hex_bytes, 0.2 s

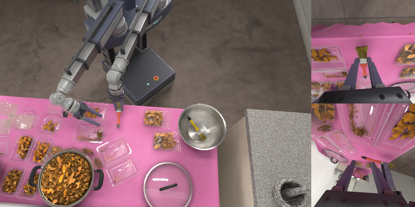R -286 1082 371, 69 69 -20, 3 25 97, 48. L -192 1142 464, 0 94 -34, 100 0 0, 26. Camera 1202, 2 92 40, 100 -2 0

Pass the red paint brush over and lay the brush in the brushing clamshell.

7697BA76A7EC83880065A7AD7F77207FF82F7FFFFD
